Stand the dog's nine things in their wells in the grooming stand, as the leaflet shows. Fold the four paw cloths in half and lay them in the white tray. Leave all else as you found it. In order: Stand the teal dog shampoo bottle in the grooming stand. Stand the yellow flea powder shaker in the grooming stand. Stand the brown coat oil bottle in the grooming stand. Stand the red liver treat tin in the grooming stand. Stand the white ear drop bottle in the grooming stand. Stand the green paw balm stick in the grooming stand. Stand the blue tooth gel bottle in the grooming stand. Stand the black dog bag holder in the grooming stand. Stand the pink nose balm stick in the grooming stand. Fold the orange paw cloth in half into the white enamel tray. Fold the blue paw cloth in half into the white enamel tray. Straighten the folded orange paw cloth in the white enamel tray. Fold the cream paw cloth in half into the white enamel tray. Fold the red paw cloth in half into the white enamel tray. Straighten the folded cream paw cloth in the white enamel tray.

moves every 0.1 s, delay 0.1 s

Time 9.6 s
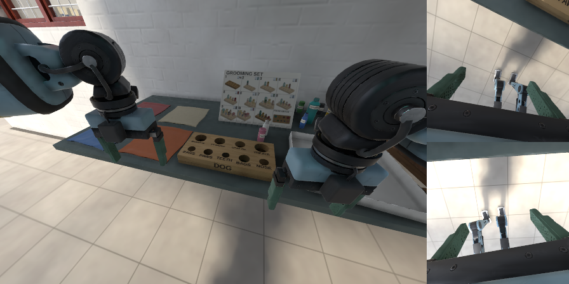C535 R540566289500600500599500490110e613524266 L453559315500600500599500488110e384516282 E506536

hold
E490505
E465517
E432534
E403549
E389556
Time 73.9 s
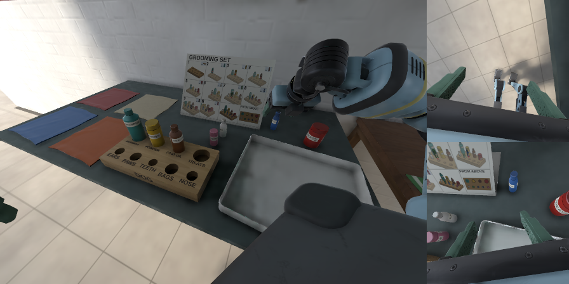C541 R556562359505581558600500492078e625540302 L407557266500600500582500557110e377513195 E465541

R549509496499512500500e521514467 Le499502500
R549510495499511500500
R547511495499510500500
R544512494499509499500
R538510494499508499500
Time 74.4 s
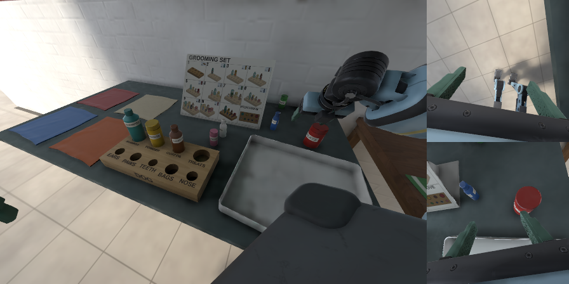C541 R583568356516582555596500471078e635547284 L407557266500600500582500557110e377514195 E465541

R529508494499506500500e508508477
R521505496500504500500e505507483
R511503498500502500500e501504493
hold
R500500500
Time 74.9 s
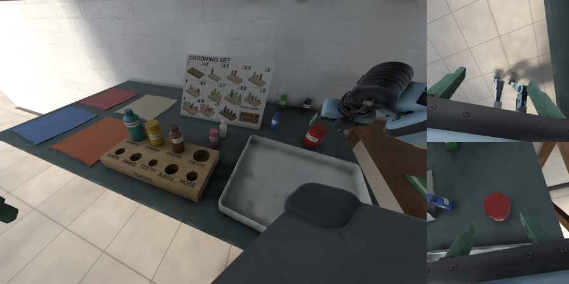C541 R595571354521583552593500464078e638550276 L407557266500600500582500557110e377514195 E465541

hold
R500501500
R501505503
R502509506
R504514509
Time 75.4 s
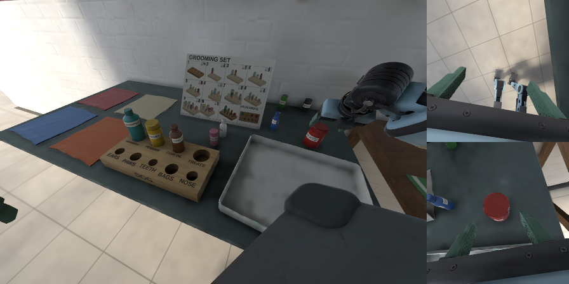C541 R595572355521583552593500464078e638549276 L407557266500600500582500557110e377514195 E465541

R505518512
R506520513
R505520513
R505518512e498502504
R504516510
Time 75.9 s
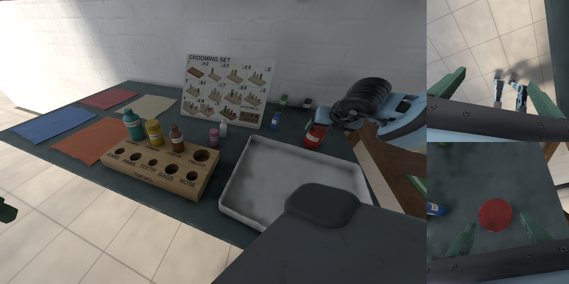C541 R598582362521583552593500464078e638549277 L407557266500600500582500557110e377514195 E465541

R503512508
R503509506
hold
hold
R500500500
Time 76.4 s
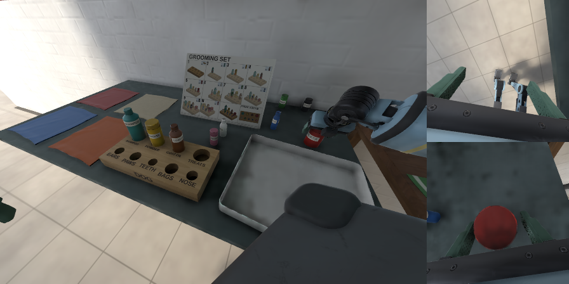C541 R599586365521583552593500464078e637548277 L407556266500600500582500557110e377514195 E465541

hold
R500500500500500500496
hold
R500500500500500500496
hold
R500500500500500500496
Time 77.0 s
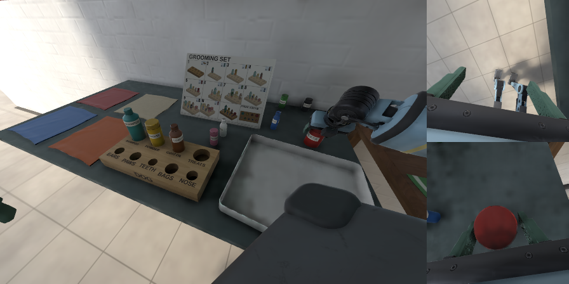C541 R599586365521583552593500464070e637548277 L408556266500600500582500557110e377514195 E465541

hold
R500500500500500500496
hold
R500500500500500500496
hold
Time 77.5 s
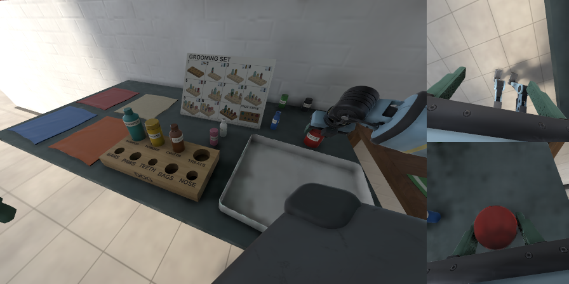C541 R599586365520583552593500464058e637548277 L407556266500600500582500557110e377514195 E465541

R500500500500500500496
hold
R500500500500500500496
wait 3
R499491500
R498479499
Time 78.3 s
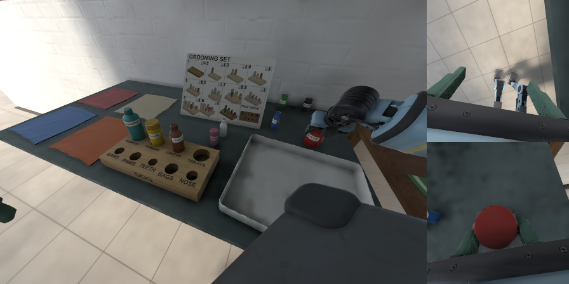C541 R599586365520583552593500464056e637548277 L407556266500600500582500557110e377514195 E465541

R492468498500499500500e498500507
R484462497500497500500e496500513
R473466494500493500500e495497516
R463475490500488500500e495496515
R457483489500485500500e494497515 Le501497499
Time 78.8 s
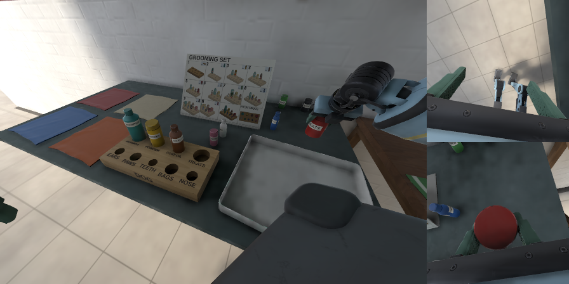C541 R590569362516583554596500471056e635547284 L407556266500600500582500557110e377514195 E465541

R455488489500485500500e494495517
R454495490500485500500e491494519
R453499491500486500500
R452500492500487501500
R452500493500487501500
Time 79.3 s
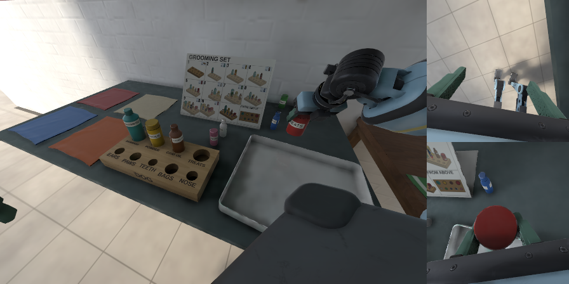C541 R565565357501582557600499498056e630543295 L407556266500600500582500557110e377513195 E465541

R452499494500487500500
R452499493500487500500
R452500492500487500500
R453500491500486500500
R453501489500485501500
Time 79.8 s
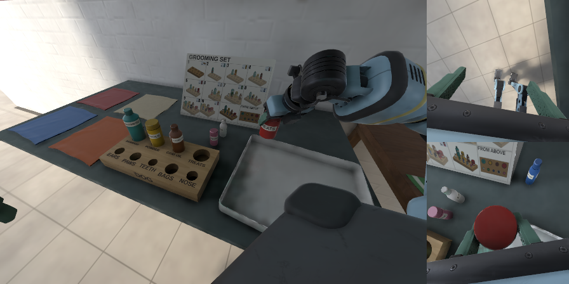C541 R539566353487583555597499523056e618538311 L407556266500600500582500557110e377513195 E465541

R453502487500484501500e477490522 Le500500500
R455503485500484500500
R458504485500484500500
R462506486500485500500
R467506487500487501500
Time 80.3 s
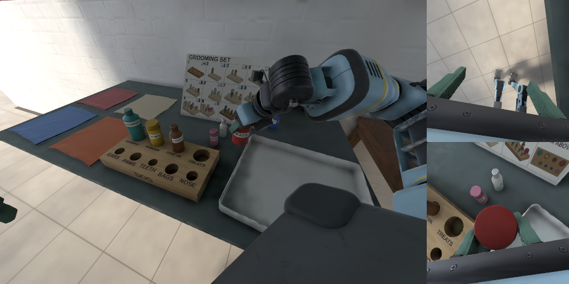C541 R514568345472583549586499551056e605534322 L407557266500600500582500557110e377513195 E465541

R475504490500490501500
R483502493500493500500
R491501496500496500500
hold
hold
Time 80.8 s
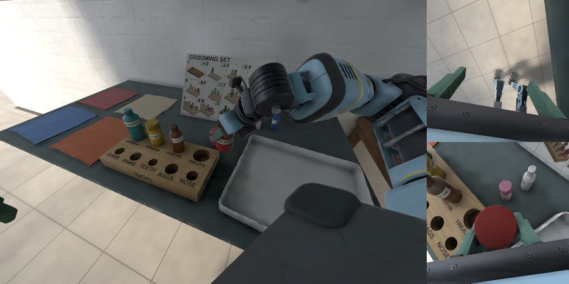C541 R504569341465582544578500562056e600534325 L407557266500600500582500557110e377513195 E465541

hold
R495500499
R489500497e488495506
R482502496e483494509
R478503495e478495511
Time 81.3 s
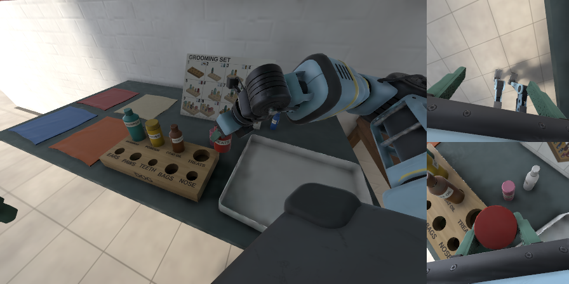C541 R501570340465582544578500562056e595533328 L407557266500600500582500557110e377514195 E465541

R477504495500500501500e475497510
R477505495
R479507495
R481506496
R486505497
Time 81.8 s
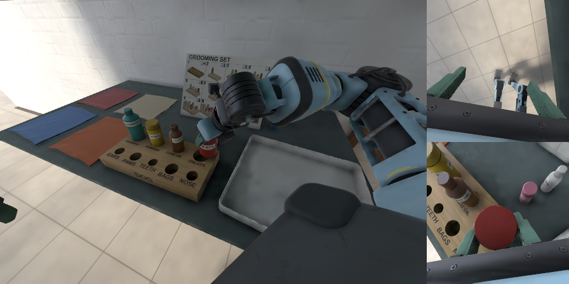C541 R489573338464582544578501562056e582532333 L407557266500600500582500557110e377513195 E465541

R491504498
R495502499
hold
hold
hold
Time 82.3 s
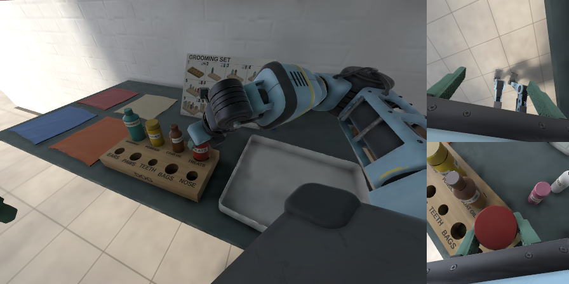C541 R485574337464582544578501562056e579532334 L407557266500600500582500557110e377513195 E465541

R501500500
R500501500499500500500
R500502500
R500502500
R500503500
R500503500
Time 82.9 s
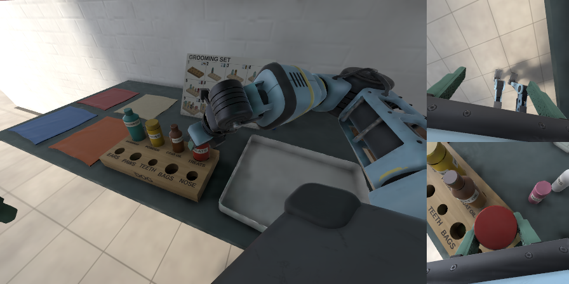C541 R485575337464583543578501562056e579533334 L407557266500600500582500557110e377513195 E465541

R500503500
R500504500
hold
hold
hold
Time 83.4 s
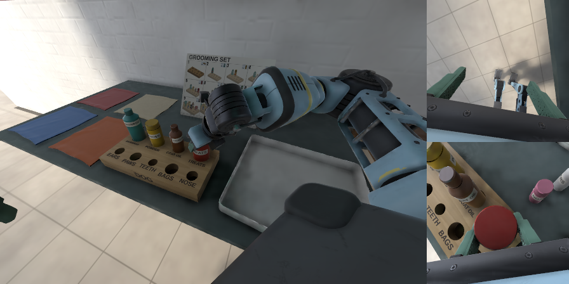C541 R485577337464583543578501562056e579534334 L407557266500600500582500557110e377513195 E465541

R501503499
R501508500
R500510500
R500509500
R500507499
R500505500
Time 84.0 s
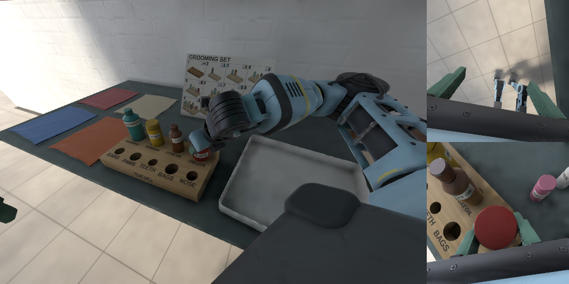C541 R485581337464583543578501562056e580536334 L407557266500600500582500557110e377513195 E465541

R500504500
R500503500
hold
hold
R500501500500500500516
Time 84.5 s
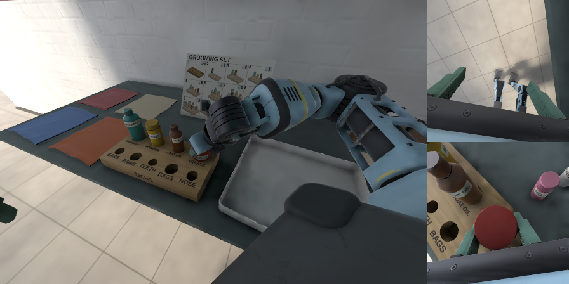C541 R485583337464583544578501562056e580537334 L407557266500600500582500557110e377513195 E465541

hold
hold
hold
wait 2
R503492496
R507483491
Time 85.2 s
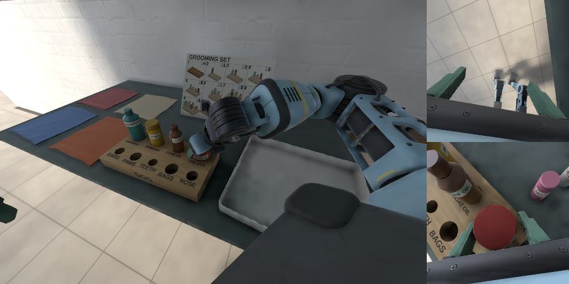C541 R485583337464583543578501562072e580536334 L407557266500600500582500557110e377513195 E465541

R512473486e508485497
R517468484e513483494
R521468489500503500500e516485493
R523472497499506499500e517488493
R521478508498510498500
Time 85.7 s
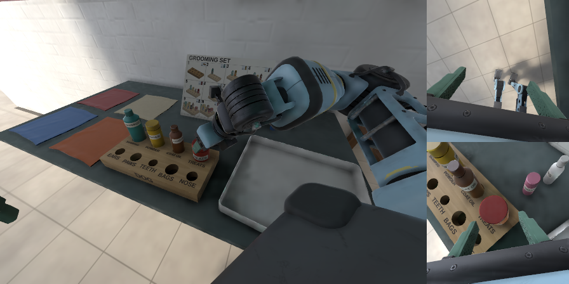C541 R494568331465582545580501560072e587529331 L407557266500600500582500557110e377513195 E465541

R517485516498514498500
R514491520499515498500
R512493522499515499500
R510495524499515499500
R509497525499515499500
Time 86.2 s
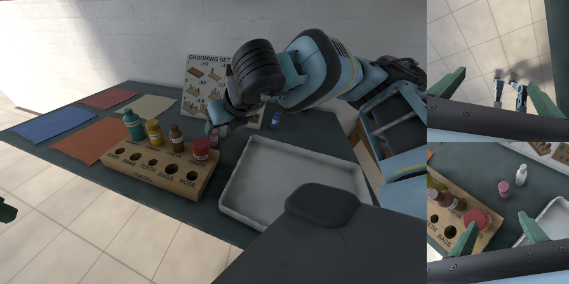C541 R503561340480585549593500538072e588527330 L407557266500600500582500557110e377513195 E465541

R508502528498515499500
R507507531498516499500
R506513534498515499500
R505518535499514499500e493504503
R503519533499513500500e493503503
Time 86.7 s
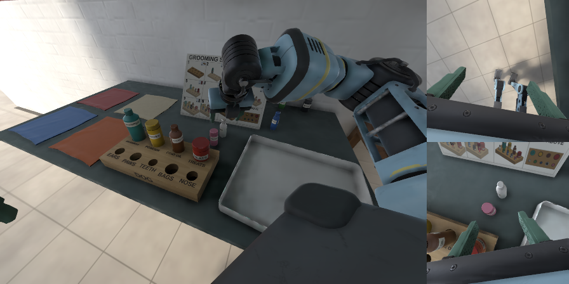C541 R506564357496587549600500510072e585529331 L407557266500600500582500557110e377513195 E465541

R502518529499511500500
R501515523499508500500
R500512516500505500500
R500506508500503500500
R500502502
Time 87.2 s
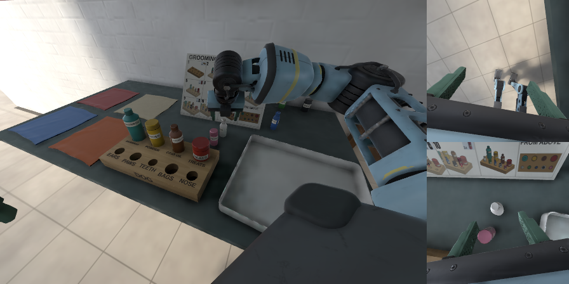C541 R507572370504588548600499493072e581531333 L407557266500600500582500557110e377513195 E465541

hold
hold
R500504502500500500496
R500509505
R500514507500500500496
R500517509
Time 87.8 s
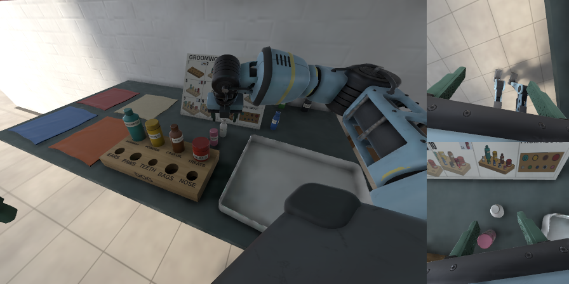C541 R507575371504588547600500493064e581532333 L407557266500600500582500557110e377513195 E465541

R500519510500500501496
R500519510
R501517509501500500496
R500515508
R500512506
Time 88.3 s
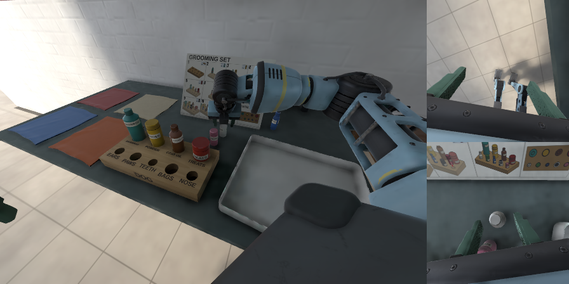C541 R507585376503588548600500493056e581536334 L407557266500600500582500557110e377513195 E465541

R500508504
R500504502
hold
R500500500500500500497
hold
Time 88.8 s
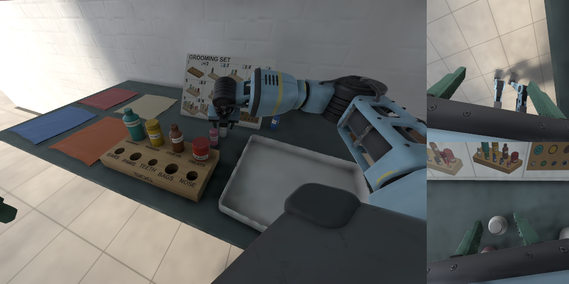C541 R507588378503588548600500493055e580537334 L407557266500600500582500557110e377513195 E465541

hold
hold
R500500500500500500496
hold
R500500500500500500496
hold
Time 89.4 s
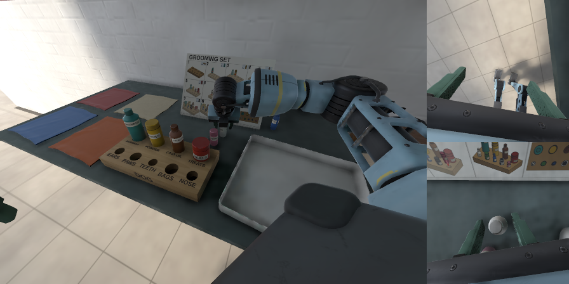C541 R507588378503588548600500493045e580537334 L407557266500600500582500557110e377513195 E465541

R500500500500500500496
hold
R500500500500500500496
hold
R500500500500500500496
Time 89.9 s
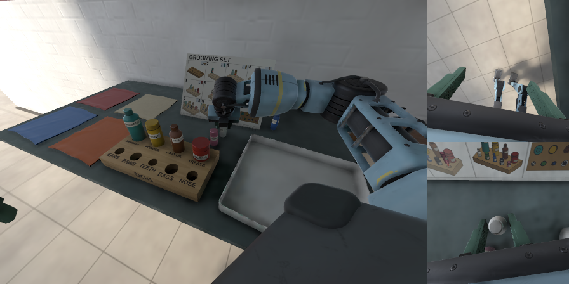C541 R507588378503588548600500493037e580537334 L407557266500600500582500557110e377513195 E465541

hold
R500500500500500500496
hold
R500500500500500500496
hold
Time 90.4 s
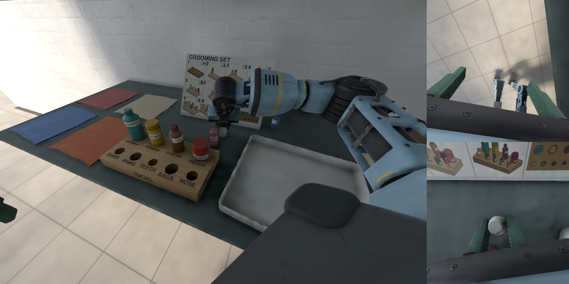C541 R507588378503588548600500493029e580537334 L407557266500600500582500557110e377513195 E465541

hold
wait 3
R501491501
R502479501
R502467500
R502459498
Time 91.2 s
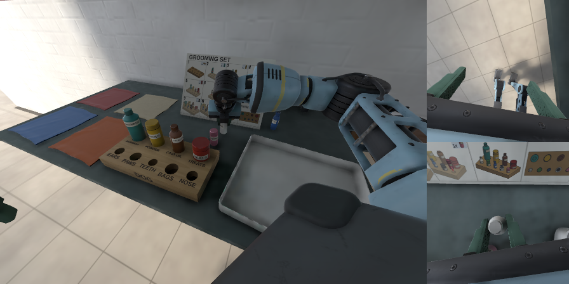C541 R508580378503588548600500493029e581535333 L407557266500600500582500557110e377513195 E465541

R500457491500499500500e502481497
R498460483500498500500
R495468473500497500500
R491478465499496500500
R487486461499494500500
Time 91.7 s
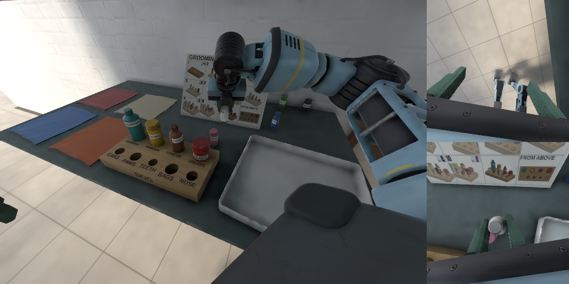C541 R506561367501588548600500497029e581527332 L407557266500600500582500557110e377513195 E465541

R485491459500493500500
R484495458500493500500
R482496459500494500500e486489501
R480497459499494500500
R479498460499494500500
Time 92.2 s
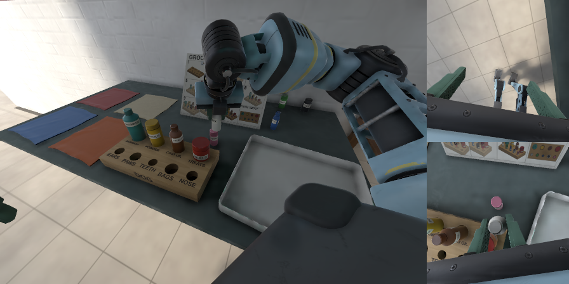C541 R497557344495588548600500510029e574522333 L407556266500600500582500557110e377513195 E465541

R477500461500494500500
R474502463500495500500
R471504465500496500500
R469505467499496500500
R466505471499496501500e462487495
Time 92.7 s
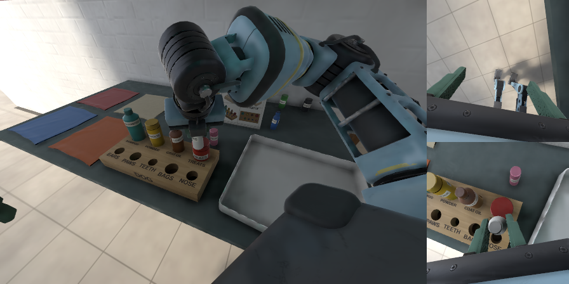C541 R482559324491588547598500519029e556518334 L407556266500600500582500557110e378513195 E465541

R463506477500497501500e462482491
R460507487500498500500e461490491
R458509498500498500500e462500492
R457509506
R458509510
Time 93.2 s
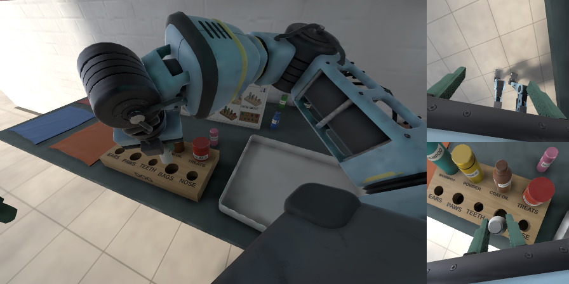C541 R460563319489588546597500523029e535515329 L407557266500600500582500557110e377513195 E465541

R458510513
R459510516
R460510518
R462509520
R466508521
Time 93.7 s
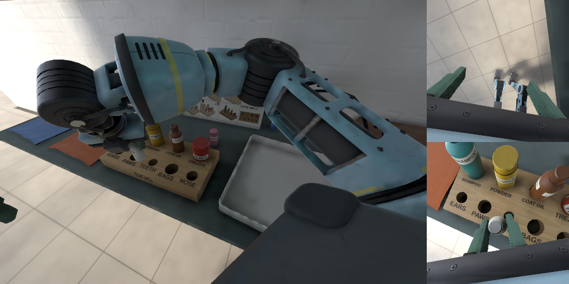C541 R438569327489588546597500523029e518520324 L407557266500600500582500557110e377513195 E465541

R471507520
R477506517
R484504513501500500500
R493502508
hold
